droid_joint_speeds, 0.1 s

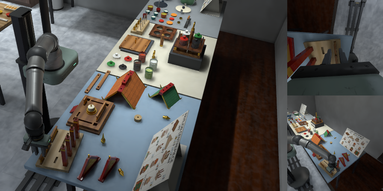R joints 65 63 5 48 -5 70 19, 357 -631 958, 0 0 -100, -99 -16 0, 24. Torso joints 577. Base. Camera 990 -1351 2149, -17 73 -66, 95 31 10

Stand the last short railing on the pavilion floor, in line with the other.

[0.00, 0.11, -0.01, 0.01, 0.00, -0.12, 0.00, 0.78, 0.000, 0.000, 0.000, 0.00]
